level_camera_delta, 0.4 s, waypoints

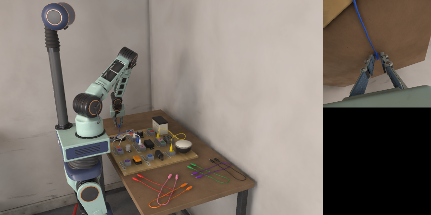R -313 846 1957, -7 86 51, -99 0 -14, 22. Base. Camera 873, 0 35 94, 100 1 0

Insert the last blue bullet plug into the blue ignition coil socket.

R500502500 B500500500
